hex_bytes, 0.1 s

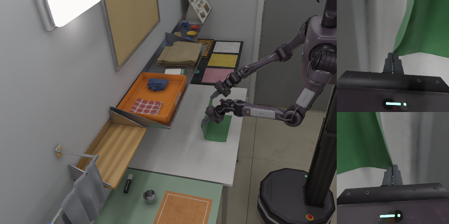R 207 1165 1712, -69 72 9, -69 -69 20, 2. L 126 1167 1457, -63 72 30, 69 69 -20, 2. Base. Camera 1324, -5 59 80, 100 8 0

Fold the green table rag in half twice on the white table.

7FF80781B820806809FFF7FA7F98227E98007FDFFF800800800
